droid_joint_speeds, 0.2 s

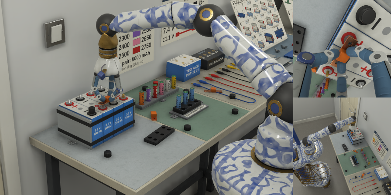R joints 18 57 47 61 -39 76 26, 657 41 149, 0 0 -100, 100 -6 0, 17, tips 0 -14 144, 16 8 145, -16 8 145. Torso joints 580. Base. Camera -322 1180 853, 53 -73 -43, -81 -59 2

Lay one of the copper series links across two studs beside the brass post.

[0.02, 0.02, 0.02, 0.04, -0.03, -0.04, 0.02, 0.98, 0.000, 0.000, 0.000, 0.000, 0.000, 0.000, 0.000, 0.000, 0.000, 0.000, 0.000, 0.000, 0.00]
